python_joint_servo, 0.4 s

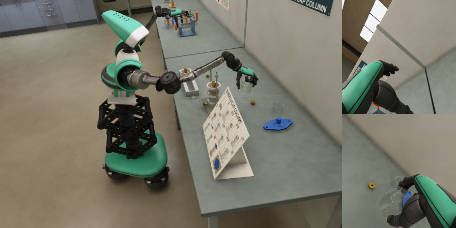R joints 108 49 -73 55 72 -70 4, 718 -435 981, 2 -9 -100, 100 -3 3, 64, tips 15 7 125, 24 86 126, 6 86 125, -10 41 57, -21 41 52. L joints 67 72 -9 117 51 -83 26, 550 410 1146, 48 25 -84, -86 -7 -51, 96, tips 15 12 123, 21 -106 124, 4 -106 125, -13 -107 122, -28 -104 102. Torso joints 150. Base. Camera 150 -1623 1740, 8 81 -58, 98 -18 -11
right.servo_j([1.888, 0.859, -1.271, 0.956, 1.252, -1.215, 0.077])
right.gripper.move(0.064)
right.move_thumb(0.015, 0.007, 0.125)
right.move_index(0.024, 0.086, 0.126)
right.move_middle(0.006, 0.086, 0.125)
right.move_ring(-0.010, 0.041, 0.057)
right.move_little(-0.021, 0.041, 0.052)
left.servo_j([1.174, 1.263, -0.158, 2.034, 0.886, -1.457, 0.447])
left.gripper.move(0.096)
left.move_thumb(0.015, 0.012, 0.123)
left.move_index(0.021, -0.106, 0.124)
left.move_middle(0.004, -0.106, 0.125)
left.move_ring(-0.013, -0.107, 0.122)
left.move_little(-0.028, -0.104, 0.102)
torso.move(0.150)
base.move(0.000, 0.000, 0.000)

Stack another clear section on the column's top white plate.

right.servo_j([1.905, 0.990, -1.213, 1.345, 1.338, -1.348, 0.113])
right.gripper.move(0.049)
right.move_thumb(0.016, 0.030, 0.123)
right.move_index(0.023, 0.077, 0.125)
right.move_middle(0.006, 0.073, 0.123)
right.move_ring(-0.011, 0.042, 0.056)
left.servo_j([1.162, 1.267, -0.154, 2.037, 0.886, -1.451, 0.450])
torso.move(0.152)
